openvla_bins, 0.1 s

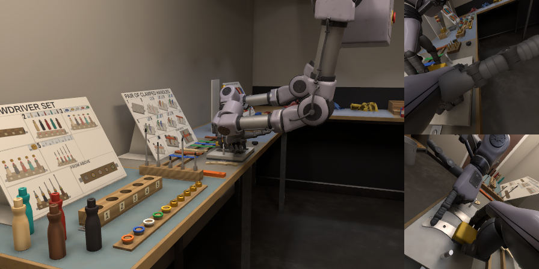R 99 34 1496, 0 98 17, -37 16 -91, 33, tips 15 21 124, 23 70 125, 5 70 125, -12 43 56, -28 40 51. L 173 96 1384, 26 96 9, 1 9 -100, 77, tips 122 -2 32, 31 -147 92, 5 -41 64, -11 -38 59, -27 -36 55. Base. Camera 1196, 0 -98 -18

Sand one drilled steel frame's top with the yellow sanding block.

142 129 123 128 128 128 50 128 128 128 128 128 128 128 128 128 128 128 128 128 128 128 128 128 128 128 128 128 165 128 128 128 128 128 128 128 128 128 128 128 128 128 128 128 128 128 128
